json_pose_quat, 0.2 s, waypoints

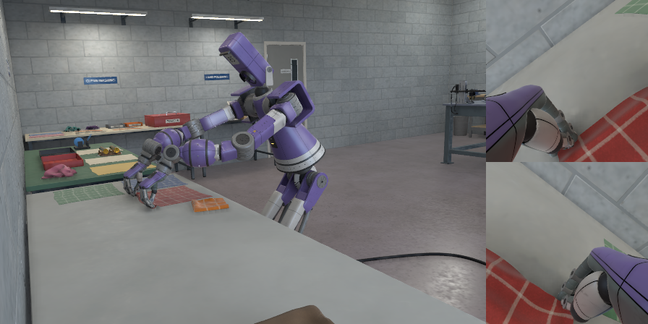R 719 -114 815, 0 0 -100, 100 3 0, 0, tips 15 50 120, 22 55 126, 4 55 125, -13 49 122. L 711 111 815, 0 0 -100, -100 -3 0, 0, tips 14 -48 123, 22 -51 126, 5 -49 125, -13 -47 122. Base. Camera 1115 1665 1257, -47 -86 -18, -87 48 -5
{"right": {"position": [0.719, -0.114, 0.815], "rotation": [0.001, -0.695, -0.719, -0.002], "gripper": 0.000, "thumb": [0.015, 0.050, 0.120], "index": [0.022, 0.055, 0.126], "middle": [0.004, 0.055, 0.125], "ring": [-0.013, 0.049, 0.122]}, "left": {"position": [0.711, 0.111, 0.815], "rotation": [0.002, -0.718, 0.696, -0.001], "gripper": 0.000, "thumb": [0.014, -0.048, 0.123], "index": [0.022, -0.051, 0.126], "middle": [0.005, -0.049, 0.125], "ring": [-0.013, -0.047, 0.122]}, "base": [0.000, 0.000, 0.000]}

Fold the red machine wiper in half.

{"right": {"position": [0.720, -0.115, 0.814], "rotation": [0.001, -0.695, -0.719, 0.000], "thumb": [0.016, 0.047, 0.121], "index": [0.021, 0.051, 0.124], "middle": [0.004, 0.054, 0.124], "ring": [-0.013, 0.055, 0.122]}, "left": {"position": [0.712, 0.111, 0.815], "rotation": [0.002, -0.718, 0.696, 0.000], "thumb": [0.016, -0.052, 0.120], "index": [0.021, -0.046, 0.123], "middle": [0.004, -0.049, 0.124], "ring": [-0.013, -0.052, 0.122]}}
